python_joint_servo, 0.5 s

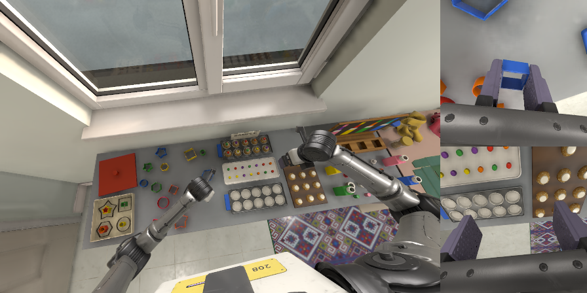R joints 1 60 -19 133 57 -98 46, 320 -340 236, 0 0 -100, 0 -100 0, 94. L joints 8 18 -55 109 17 -98 9, 289 50 59, 0 0 -100, -75 -66 0, 30. Torso joints 495. Head -12 69. Camera 215 -11 838, 36 -7 -93, -20 -98 0
right.servo_j([0.026, 1.050, -0.335, 2.316, 0.990, -1.717, 0.798])
right.gripper.move(0.094)
left.servo_j([0.142, 0.309, -0.967, 1.900, 0.296, -1.714, 0.163])
left.gripper.move(0.030)
torso.move(0.495)
head.move(-0.202, 1.200)

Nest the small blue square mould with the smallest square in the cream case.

right.servo_j([0.026, 1.050, -0.336, 2.316, 0.989, -1.717, 0.798])
left.servo_j([0.028, 0.554, -0.742, 2.031, 0.418, -1.647, 0.234])
left.gripper.move(0.028)
head.move(-0.204, 1.200)
